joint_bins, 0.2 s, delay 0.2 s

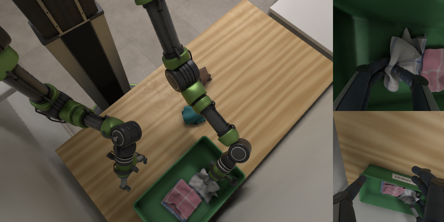R joints -28 -6 119 -48 -95 -99, 467 -129 915, 27 -1 -96, -46 87 -14, 100, tips 0 -58 146, 12 58 146, -12 58 146. L joints 1 29 56 50 -80 87, 663 121 810, 9 -16 -98, 10 -98 17, 0, tips 0 11 144, 12 -3 146, -12 -3 147. Torso joints 651. Base. Camera 561 -53 1750, -26 20 -94, 60 80 1

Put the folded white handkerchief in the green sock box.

128 128 128 128 128 128 202 128 128 128 128 128 128 128 128 128 128 129 127 127 127 130 0 128 150 138 128 104 136 128 103 136 128 128 128 128
